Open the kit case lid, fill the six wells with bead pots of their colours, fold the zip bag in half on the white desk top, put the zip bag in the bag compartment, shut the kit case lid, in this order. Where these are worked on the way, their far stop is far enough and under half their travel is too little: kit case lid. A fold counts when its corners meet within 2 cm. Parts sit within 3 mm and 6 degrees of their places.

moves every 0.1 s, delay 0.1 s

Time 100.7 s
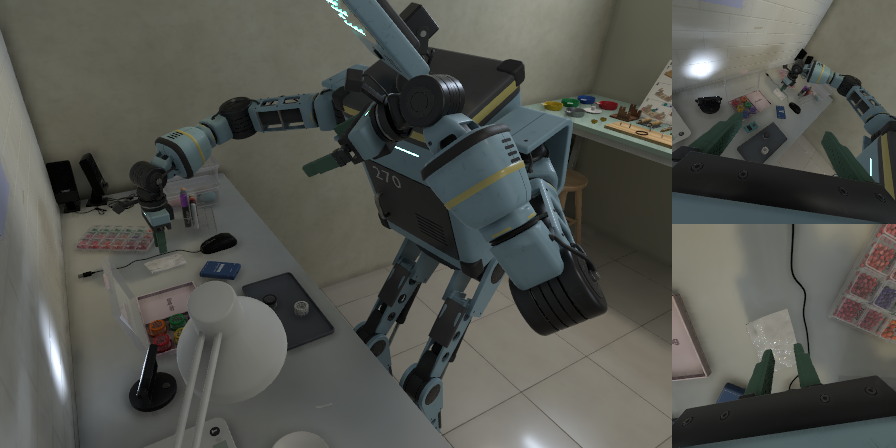C530 R378677525496600498442500582028e430600579 L492569439430552549542475587110e572595376

R510506491494500509500
R511505491494500509500
R511505491494500508500
R512511492495500506500
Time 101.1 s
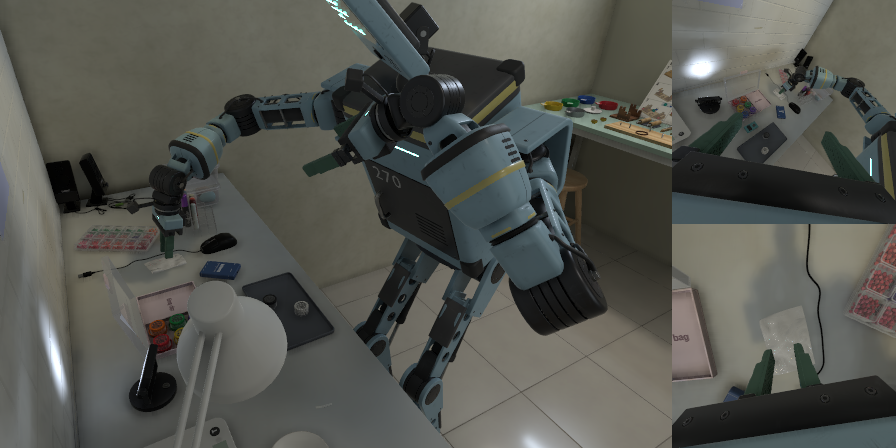C530 R384680520482598488442499582028e433600588 L492568439430552549542475587110e572595376

R511517493497500503500
R506516496
R502513499
R500507500
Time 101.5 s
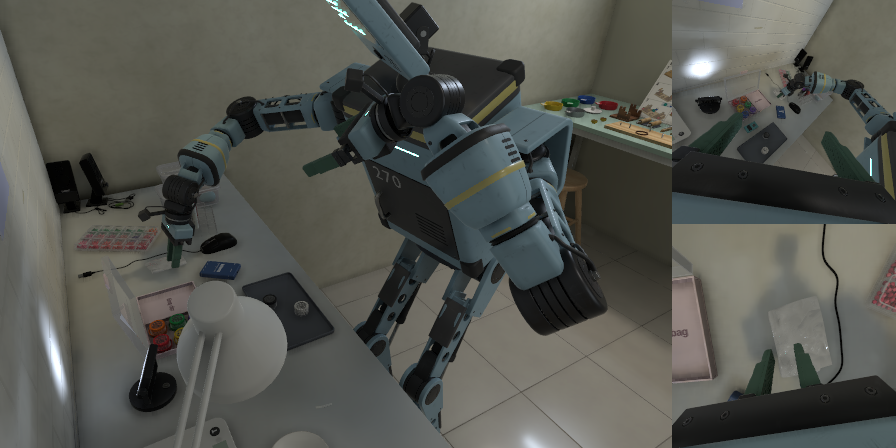C530 R387686518479597485442500582028e433603588 L492568439430552549542475587110e572595376

hold
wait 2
R500500500500500500493
hold
hold
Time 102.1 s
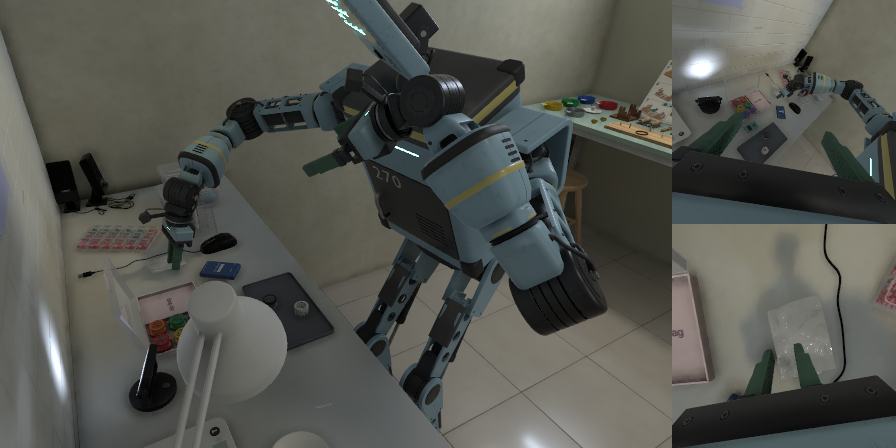C530 R387687518479597485442500582028e433603588 L492568439430552549542475587110e572595376

hold
R500500500500500500493
hold
hold
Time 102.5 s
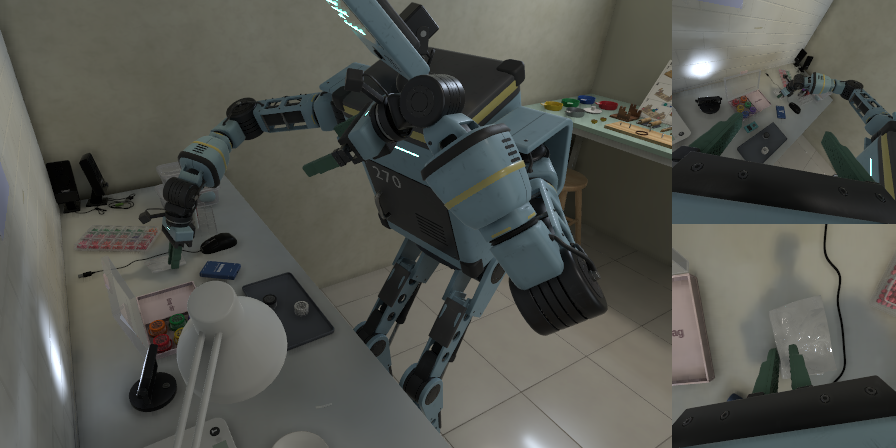C530 R387687518479597485442500582014e433603588 L492568439430552549542475587110e572595376

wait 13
R500498500
R500497500500500500518
R498497502
R497499504
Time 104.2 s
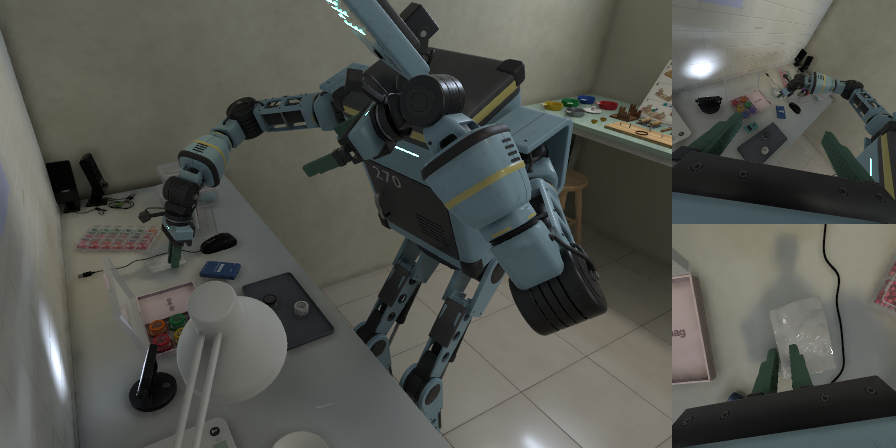C530 R387686518479597485442500582024e433603588 L492568439430552549542475587110e572595376

R498500503
hold
R500502500
R500504500
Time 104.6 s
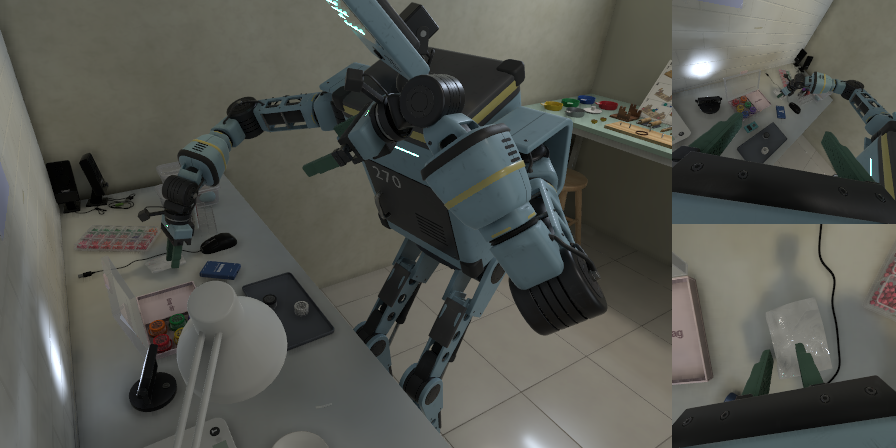C530 R386686519479597485442500582032e434603589 L492568439430552549542475587110e572595376

R500504500
R500502500
hold
R500502500500500500494
hold
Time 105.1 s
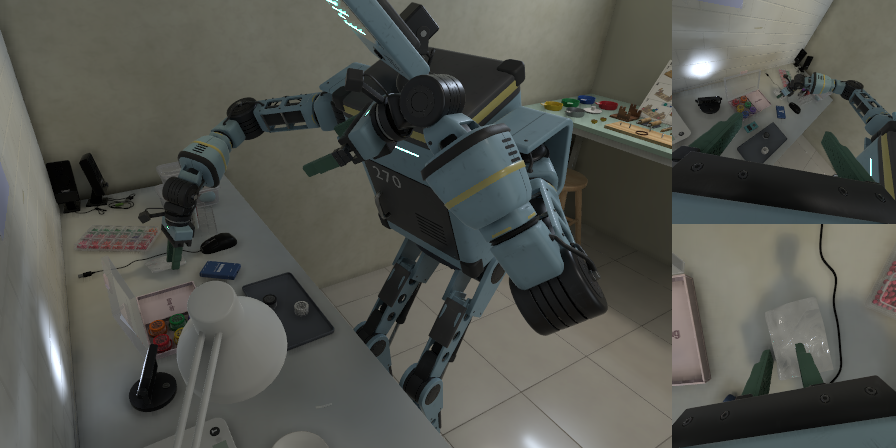C530 R386687519479597485442500582032e434603588 L492568439430552549542475587110e572595376

hold
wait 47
R500501500500500500494
hold
hold
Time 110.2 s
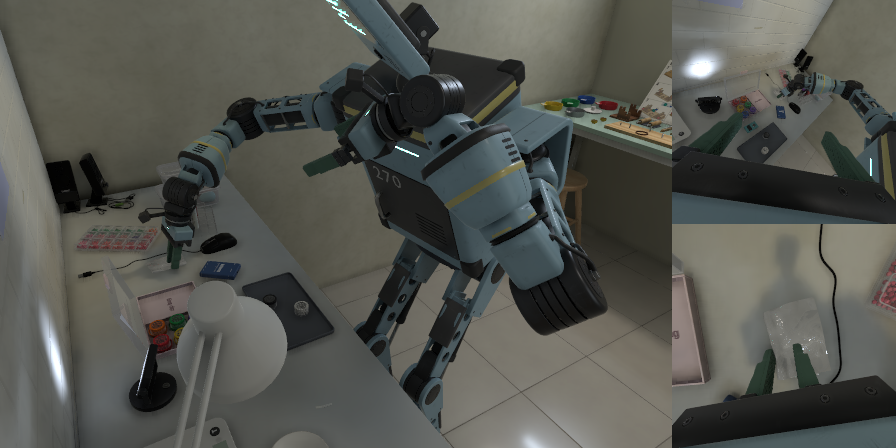C530 R386687519478597486442499582021e434603588 L492568439430552549542475587110e572595376

hold
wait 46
R501501500500500499496
hold
R500501500500500500497
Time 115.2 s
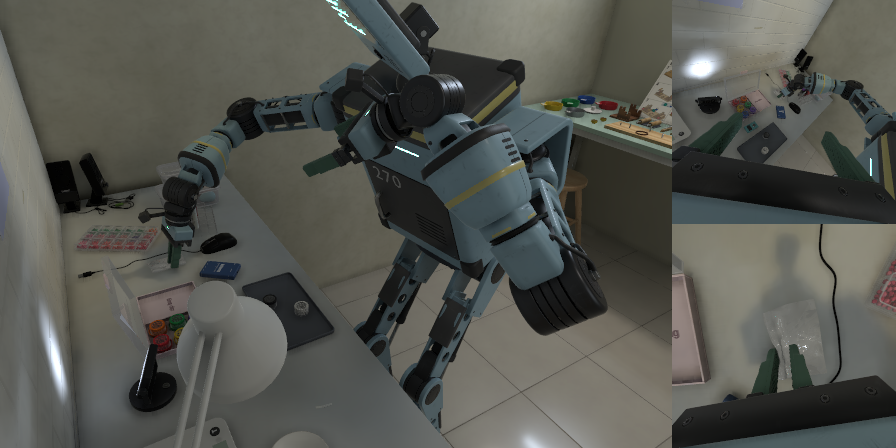C530 R386687520479597486442500582017e434603588 L492568439430552549542475587110e572595376

hold
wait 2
R500499500
R500496499499500500512e499495501
R500488498
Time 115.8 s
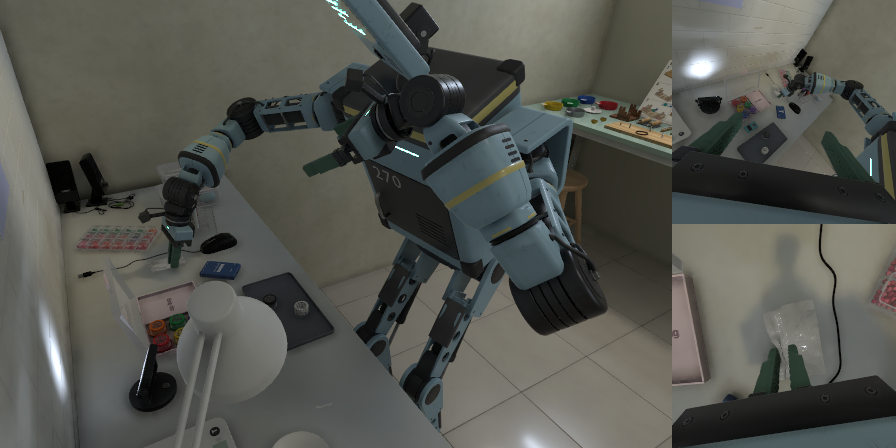C530 R386687520479597486442500582014e433602589 L492568439430552549542475587110e572595376

R501482498
R501486499
R501494500
hold
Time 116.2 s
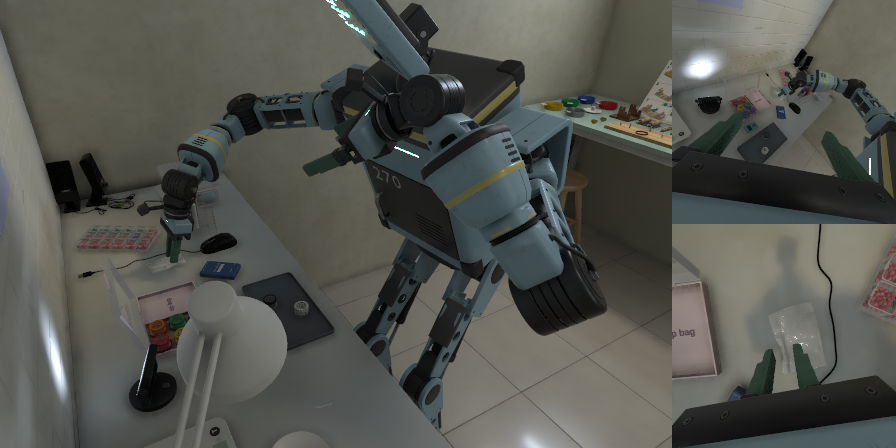C530 R386681519479596485442500582026e434600590 L492568439430552549542475587110e572595376

hold
hold
R501507500501500500496
R502513501
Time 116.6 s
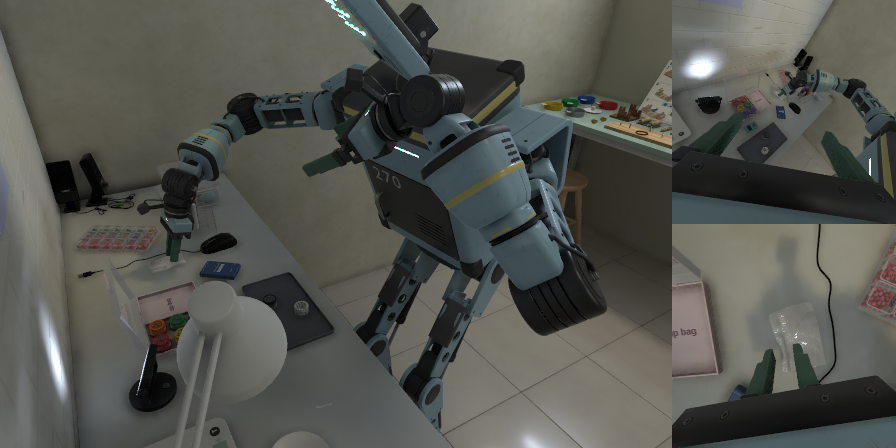C530 R387682519479597485442500582026e433601590 L492568439430552549542475587110e572595376

R501514501
R500511500499499500489
R500507500
R500501500500500500500
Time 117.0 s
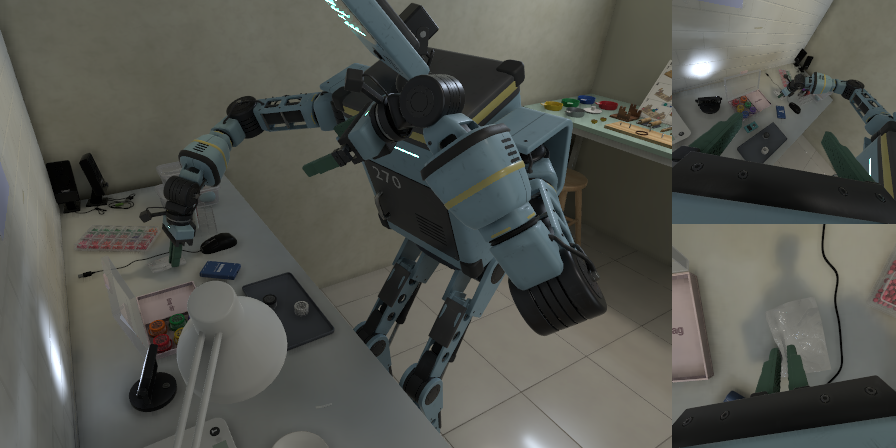C530 R387687519479597485442500581011e434602589 L492568439430552549542475587110e572595376

hold
hold
R500500500500500500495
R500500500500500500495
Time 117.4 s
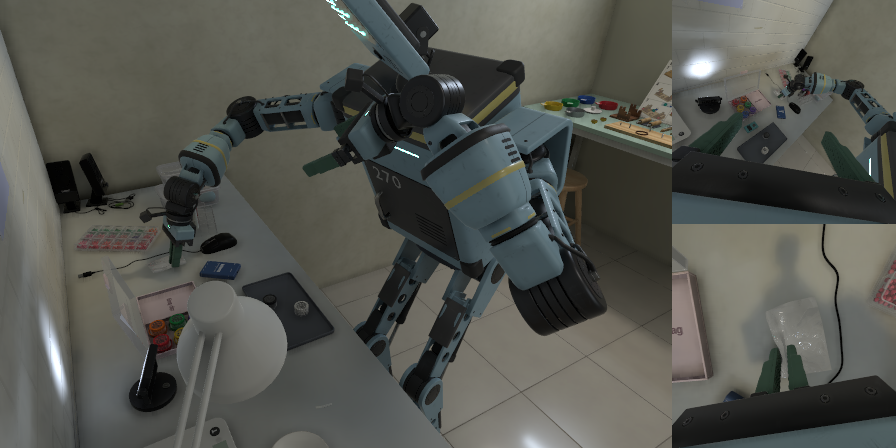C530 R387687519479597485442500581005e434602589 L492568439430552549542475587110e572595376

hold
hold
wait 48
R500486500
R501471498502501501500
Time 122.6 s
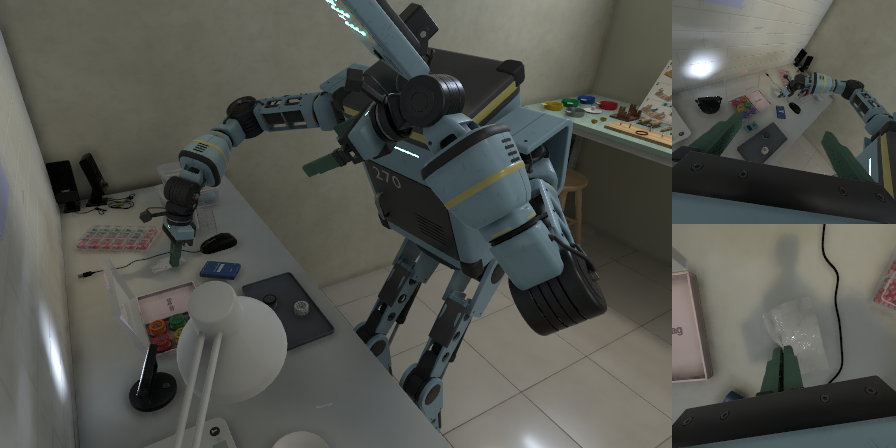C530 R387687519479597485442500581003e434602589 L492568439430552549542475587110e572595376

R504468487505502503500
R508475474507503504500
R511484463508503505500e488496466
R513491458508503505500
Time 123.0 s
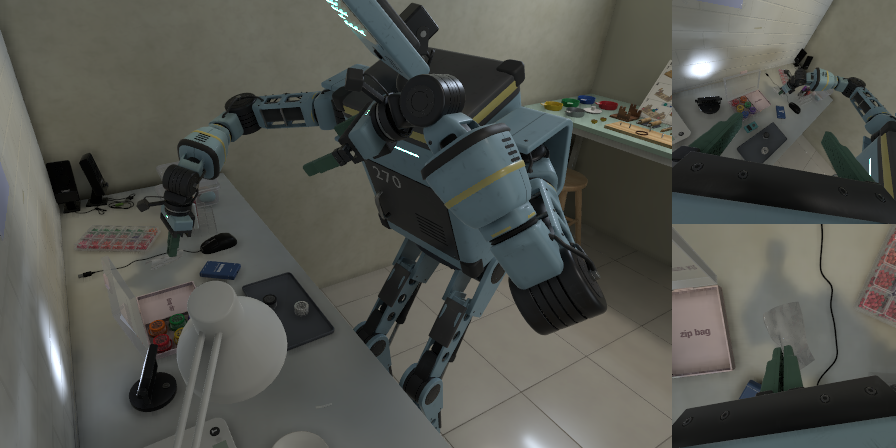C530 R389674514475596492444493583003e432599586 L492568439430552549542475587110e572595376

R514496457508503505500
R514499457508503505500
R514501457508503505500
R514502458507503505500
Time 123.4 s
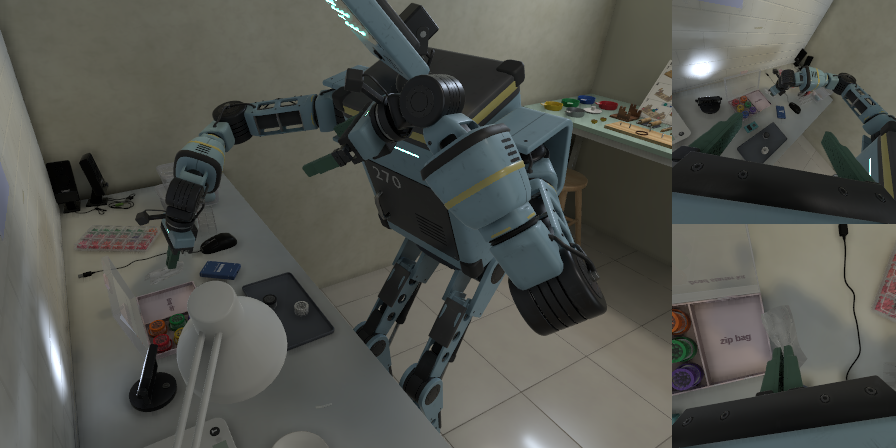C530 R395672495468594505449478583003e427600565 L492568439430552549542475587110e572595376

R513502463507503504500
R510502471506502503500
R506501483503501502500
R502501493
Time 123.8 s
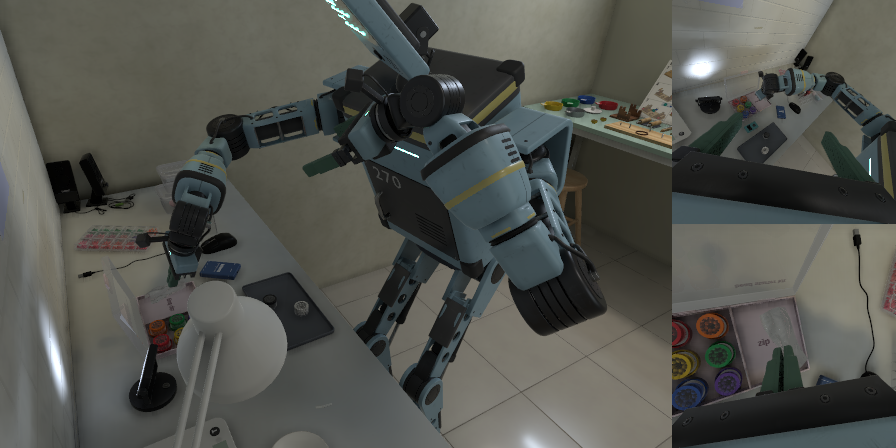C530 R400673479462591516454467582003e429603544 L492569439430552549542475587110e572595376

hold
hold
hold
hold
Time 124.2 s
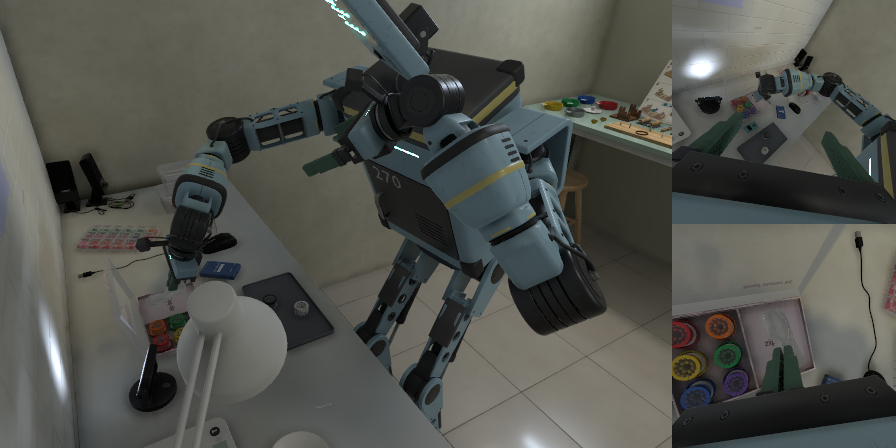C530 R400673477462591517455466582003e429603542 L492568439430552549542475587110e572595376

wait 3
R500501500
R501507498
R502515496e503505493
R503519495e503506492
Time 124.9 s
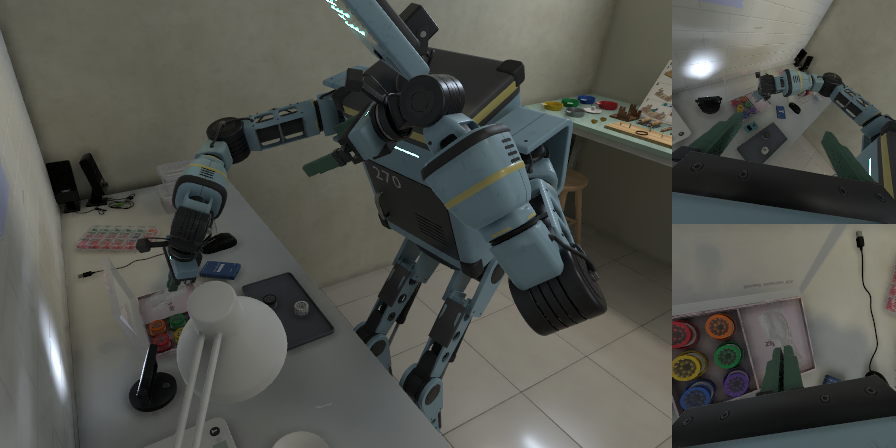C530 R401676476462591517454466582003e430604540 L492568439430552549542475587110e572595376

R503519495
R503518496500500501500
R502514496500499501511
R501508498
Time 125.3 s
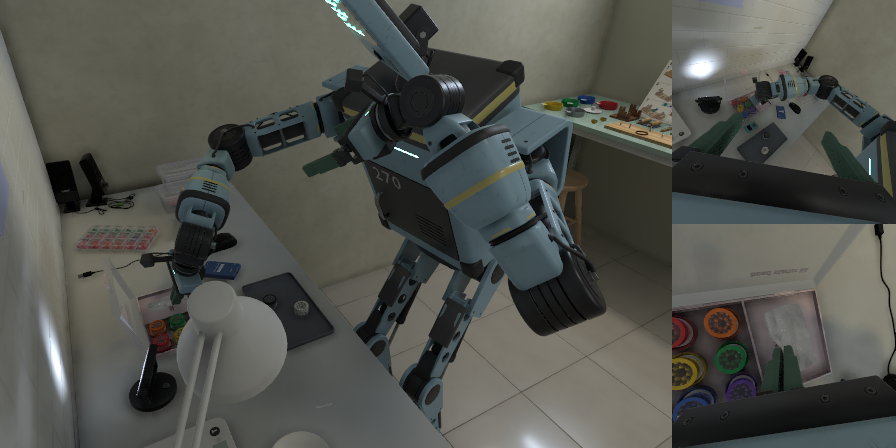C530 R402683474461591517455466582003e431607537 L492568439430552549542475587110e571595376

hold
R500500500
R500499500
R501493498
R502486496500500500517
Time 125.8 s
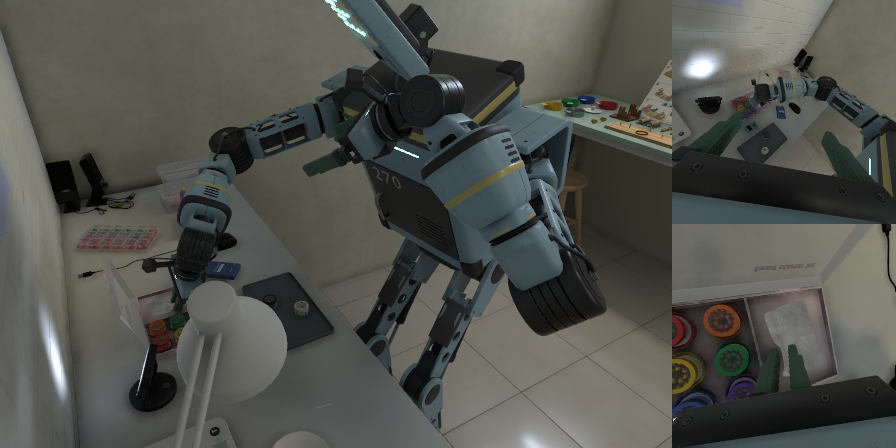C530 R402685474461591517454465582014e431608537 L492568439430552549542475587110e571595376

R503483496
R503484497
R501489498
R500495498
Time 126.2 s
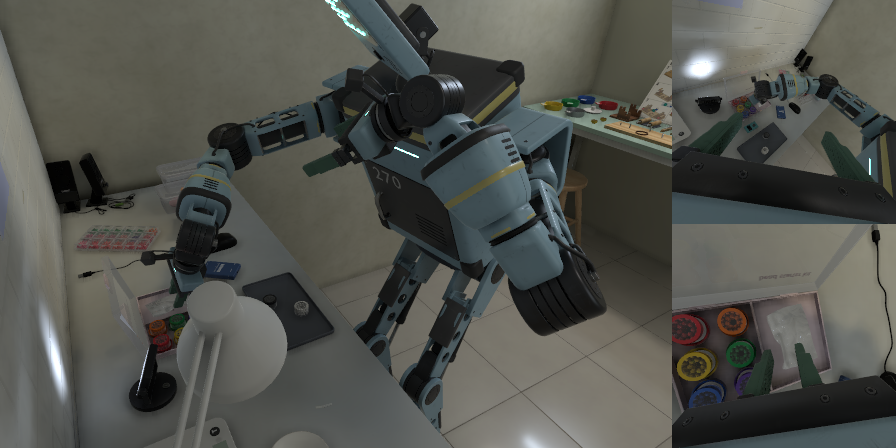C530 R403678472461591517454465582031e431605537 L492568439430552549542475587110e571595376

hold
hold
hold
R500486500499500500500
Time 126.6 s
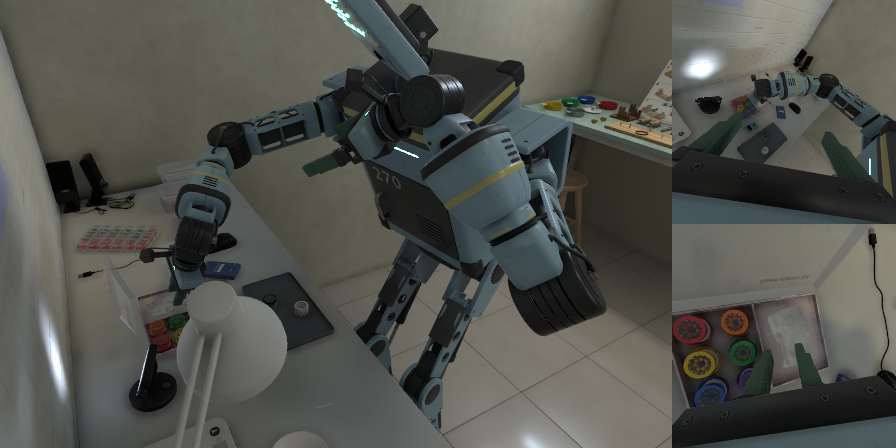C530 R403677472461591517454465582031e431605536 L492568439430552549542475587110e571595376

R499472498498500499523
R494463495495500498500
R491460491492500497500
R488457488491500497500
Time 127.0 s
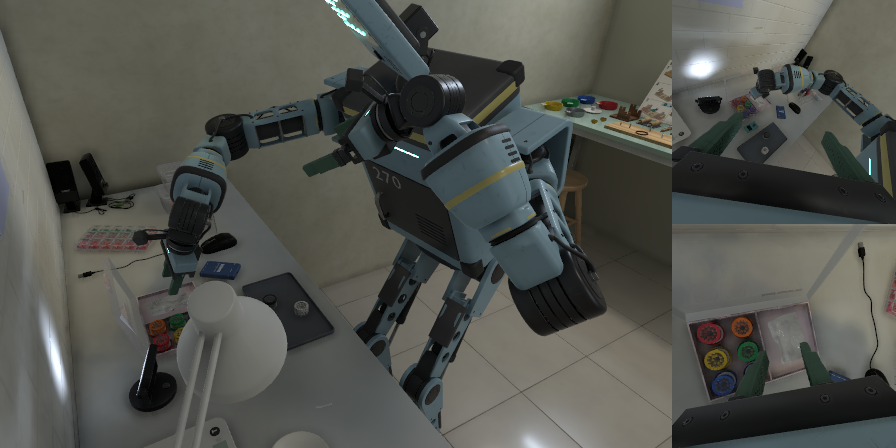C530 R401664470463592511453471584052e429600539 L492568439430552549542475587110e571595376

R486458487491500497500
R484460485491500497500
R481464483491500497500
R475477478491500497500
